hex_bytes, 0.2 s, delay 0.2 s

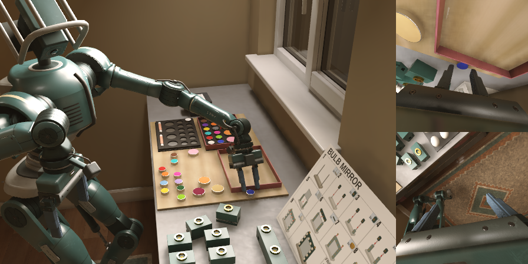R -293 559 681, 0 100 0, -21 0 -98, 110. L 155 834 1134, 15 87 -47, 95 0 31, 39. Base. Camera 878, -2 48 88, 100 3 0

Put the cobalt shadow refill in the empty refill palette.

80080080080080080000080B7FA817800800800A56800800800
